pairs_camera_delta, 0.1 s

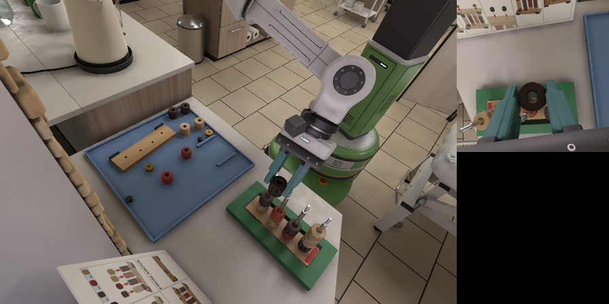R 103 63 506, -42 82 39, -76 -55 35, 33. Base. Camera 1366, 11 -63 -77

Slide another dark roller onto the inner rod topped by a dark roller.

position x=+49 y=+17 z=-5 rotation rx=+0.0 ry=-0.3 rz=-0.5 grip=-10 | base forward=+0 left=+0 turn_left=+0.0
